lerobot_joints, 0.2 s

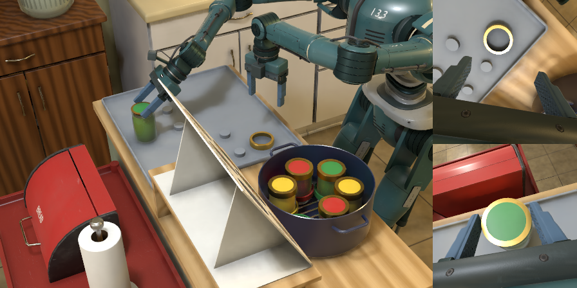R joints 86 30 -98 73 42 -50 -112, 717 -195 118, 78 -6 -63, -6 -100 1, 66. L joints 105 14 -98 96 -76 85 106, 417 -4 172, 1 1 -100, -43 90 1, 87. Torso joints 431. Base. Camera 1102 1337 1141, -29 -74 -60, -91 40 -5
{"right_j1.pos": 86.2, "right_j2.pos": 30.3, "right_j3.pos": -98.4, "right_j4.pos": 72.7, "right_j5.pos": 42.4, "right_j6.pos": -50.1, "right_j7.pos": -112.3, "right_grip.pos": 60, "left_j1.pos": 104.9, "left_j2.pos": 14.2, "left_j3.pos": -97.6, "left_j4.pos": 95.8, "left_j5.pos": -76.5, "left_j6.pos": 85.3, "left_j7.pos": 105.6, "left_grip.pos": 79, "t1.pos": 430.8, "forward.pos": 0.0, "left.pos": 0.0, "turn_left.pos": 0.0}

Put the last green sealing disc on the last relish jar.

{"right_j1.pos": 85.6, "right_j2.pos": 30.3, "right_j3.pos": -98.6, "right_j4.pos": 72.4, "right_j5.pos": 43.1, "right_j6.pos": -49.7, "right_j7.pos": -112.4, "right_grip.pos": 74, "left_j1.pos": 101.5, "left_j2.pos": 11.5, "left_j3.pos": -103.4, "left_j4.pos": 94.8, "left_j5.pos": -80.2, "left_j6.pos": 78.5, "left_j7.pos": 127.1, "left_grip.pos": 79, "t1.pos": 430.4, "forward.pos": 0.1, "left.pos": -0.2, "turn_left.pos": 0.0}
